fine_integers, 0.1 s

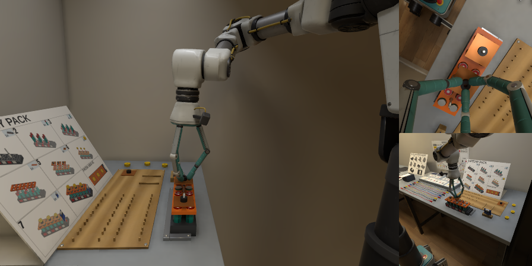R 398 -255 111, 1 1 -100, 100 1 1, 12, tips 0 -13 198, 10 7 199, -11 6 199. Base. Camera 405 304 351, -8 -98 -21, -100 7 5
39799,-25542,11068,22060,22366,184,1203,0,-1252,19832,1033,665,19865,-1079,619,19875,0,0,0

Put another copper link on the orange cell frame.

39749,-25360,10503,22027,22302,217,55,0,-163,19488,-644,-185,19164,624,-272,19174,-6,-2,1
